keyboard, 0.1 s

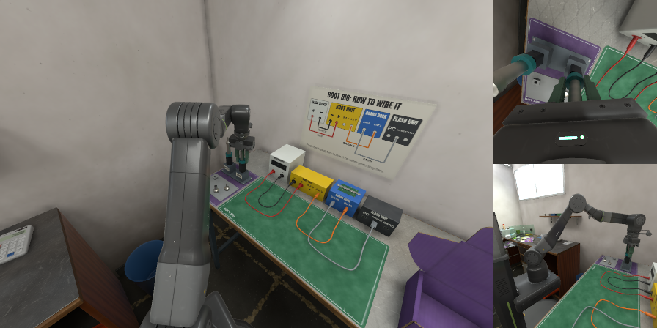R -20 472 728, 0 100 0, 95 0 -31, 34. Base. Head -36 34. Camera 587, 0 56 83, 100 0 0

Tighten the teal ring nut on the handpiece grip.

> e2 x6
